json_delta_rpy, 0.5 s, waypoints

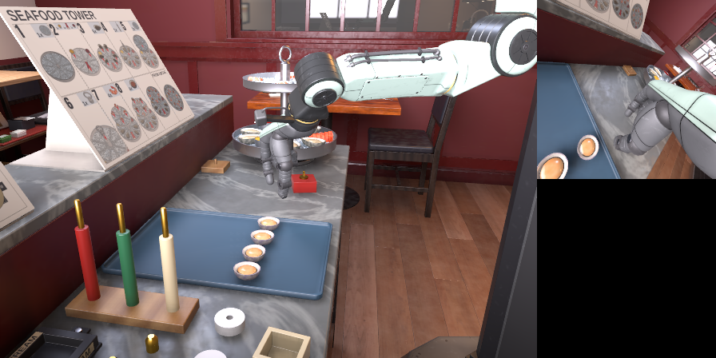R 533 -272 77, 0 -3 -100, -16 -99 3, 30, tips 19 23 149, 20 90 150, 8 53 90, -13 48 80. Base. Camera 959 430 404, -47 -81 -36, -86 50 0

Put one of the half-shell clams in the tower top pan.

{"arm": {"position": {"x": 42.4, "y": 43.9, "z": -32.9}, "thumb": {"thumb_x": 0.2, "thumb_y": -0.4, "thumb_z": 0.0}, "index": {"index_x": -0.2, "index_y": 0.1, "index_z": 0.0}, "middle": {"middle_x": -0.1, "middle_y": 0.0, "middle_z": -0.1}, "ring": {"ring_x": 0.0, "ring_y": 0.0, "ring_z": 0.1}}, "base": {"forward": 0.1, "left": 0.0, "turn_left": 0.0}}
